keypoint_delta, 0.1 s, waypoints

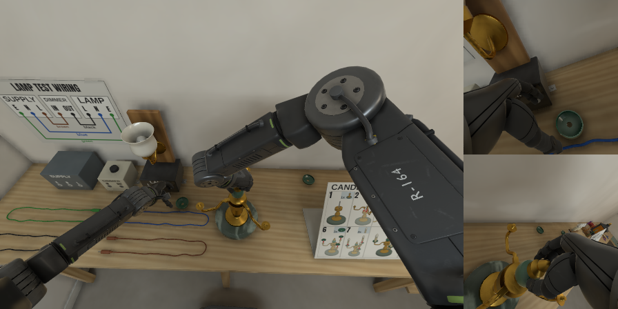R 19 540 334, -1 100 0, 85 1 52, 28, tips 14 19 104, 20 60 106, 4 59 106, -9 36 47, -18 35 43. L -242 702 395, 30 95 6, 22 -1 -97, 70, tips 12 2 105, 20 -80 105, 5 -80 106, -8 -34 55, -18 -32 50. Base. Head 3 49. Camera 1583, 0 75 66, 100 0 0

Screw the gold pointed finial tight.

R498499502527501467470501527t500495500i500504499m500505499r500498505l500499504 L500500500499500505501500496t500500500i500500500m500500500r500500499l500500499 B500500500 E496499
